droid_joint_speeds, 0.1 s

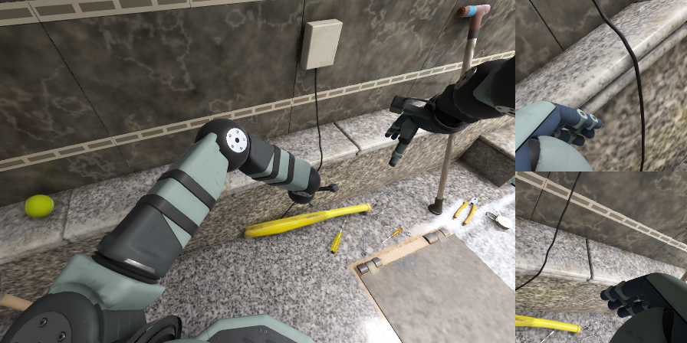R joints 146 15 43 89 40 -25 -10, 567 -80 678, -8 15 -99, 100 6 -7, 81, tips 13 -10 103, 18 89 104, 3 90 105, -11 90 102. L joints 102 2 41 80 45 24 34, 621 75 375, 24 -27 -93, -80 -59 -3, 81, tips 13 10 103, 18 -89 104, 3 -90 105, -11 -90 102. Torso joints 270. Head 24 48. Camera 126 32 1002, 61 27 -75, 41 -91 0

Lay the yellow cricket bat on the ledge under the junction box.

[0.02, 0.00, 0.08, -0.11, 0.12, -0.10, -0.08, 0.00, 0.000, 0.000, 0.000, 0.000, 0.000, 0.000, 0.000, 0.000, 0.000, 0.000, 0.000, 0.000, 0.09, 0.01, 0.01, 0.06, 0.03, -0.05, 0.03, 0.00, 0.000, 0.000, 0.000, 0.000, 0.000, 0.000, 0.000, 0.000, 0.000, 0.000, 0.000, 0.000, -0.074, 0.00, 0.00]
